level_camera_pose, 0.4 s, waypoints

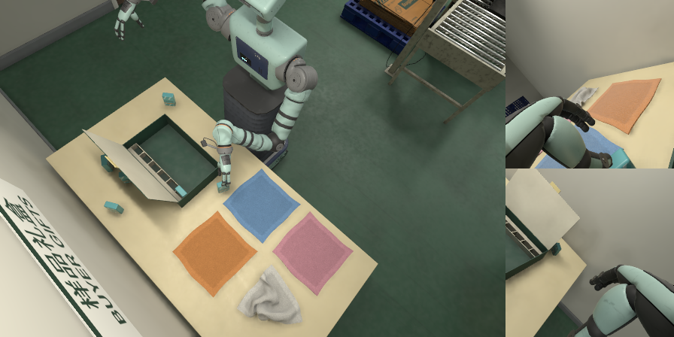R -419 862 967, 0 100 0, -69 0 -72, 81, tips 13 -10 103, 18 89 104, 3 90 105. L -46 1124 450, -15 93 -33, -36 26 90, 43, tips 13 -12 104, 18 -67 105, 3 -67 105. Base. Camera 1257, 7 91 41, 100 -7 0
R395715492500600500431500428081t500500500i500500500m500500500 L489781362485593467464526590043t500500500i500500500m500500500 B500500500

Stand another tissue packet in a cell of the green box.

L490797363486593467463526589043i500501500
